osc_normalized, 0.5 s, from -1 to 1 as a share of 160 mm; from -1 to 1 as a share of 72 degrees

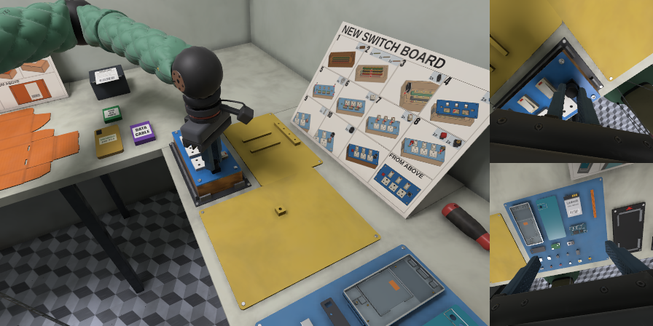R 703 -314 233, 0 0 -100, 0 -100 0, 110. L 573 222 75, 0 0 -100, -81 -59 0, 20. Base. Camera 459 -242 489, 28 69 -67, 90 -42 -6

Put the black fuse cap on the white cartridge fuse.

[0.000, 0.000, 0.000, 0.000, 0.000, 0.000, -1.00, 0.000, 0.000, 0.000, 0.001, 0.000, -0.002, 0.36, 0.000, 0.000, 0.000]
